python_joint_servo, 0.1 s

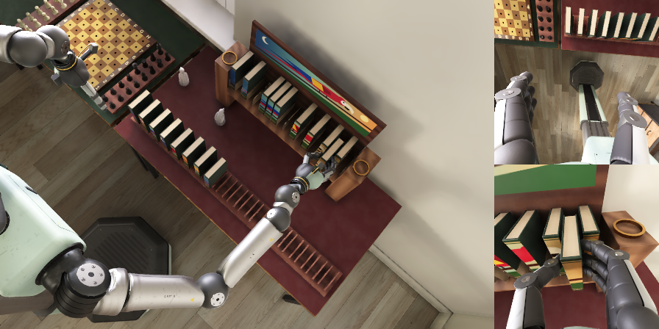R joints 43 44 -27 69 -23 -25 146, 840 -462 298, 92 -4 -39, -4 -100 1, 21, tips 0 -25 145, 23 13 147, 0 13 147, -23 14 146. L joints 154 34 -123 114 -78 49 -109, 434 189 507, 0 0 -100, 0 -100 0, 126, tips 0 76 145, 23 -74 147, 0 -74 147, -23 -74 147. Torso joints 818. Base. Camera 302 -487 1552, 26 16 -95, 67 -74 6
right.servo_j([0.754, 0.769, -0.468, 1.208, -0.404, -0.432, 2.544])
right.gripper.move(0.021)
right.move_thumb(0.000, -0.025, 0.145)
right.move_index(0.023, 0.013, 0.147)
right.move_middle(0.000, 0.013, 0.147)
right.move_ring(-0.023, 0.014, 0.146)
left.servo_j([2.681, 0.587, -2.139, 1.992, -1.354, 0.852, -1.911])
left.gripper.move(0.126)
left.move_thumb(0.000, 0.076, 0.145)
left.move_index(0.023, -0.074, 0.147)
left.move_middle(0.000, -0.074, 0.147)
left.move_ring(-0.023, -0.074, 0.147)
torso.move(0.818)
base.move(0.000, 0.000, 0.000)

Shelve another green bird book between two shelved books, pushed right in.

right.gripper.move(0.022)
right.move_thumb(0.000, -0.025, 0.144)
right.move_index(0.023, 0.014, 0.147)
right.move_middle(0.000, 0.014, 0.147)
